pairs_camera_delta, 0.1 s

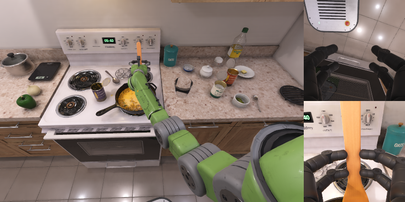R -73 -237 910, -1 -58 81, 100 -1 0, 17, tips 18 -18 130, 18 16 130, -18 16 129, -18 -18 129. L -225 530 622, 0 64 77, -95 23 -20, 59, tips 18 38 147, 18 -38 147, -18 -38 147, -18 38 147. Base. Head -18 50. Camera 1643, 0 -64 -77

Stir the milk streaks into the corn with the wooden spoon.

R: position x=-49 y=-1 z=+1 rotation rx=+0.1 ry=-0.3 rz=-0.2 grip=-15 thumb thumb_x=+0 thumb_y=+14 thumb_z=-8 index index_x=+0 index_y=-24 index_z=-20 middle middle_x=+0 middle_y=-26 middle_z=-20 ring ring_x=+0 ring_y=+25 ring_z=-15 | L: position x=+0 y=+0 z=+0 grip=+1 thumb thumb_x=+0 thumb_y=+0 thumb_z=+0 index index_x=+0 index_y=+0 index_z=+0 middle middle_x=+0 middle_y=+0 middle_z=+0 ring ring_x=+0 ring_y=+0 ring_z=+0 | base forward=+0 left=+0 turn_left=+0.0
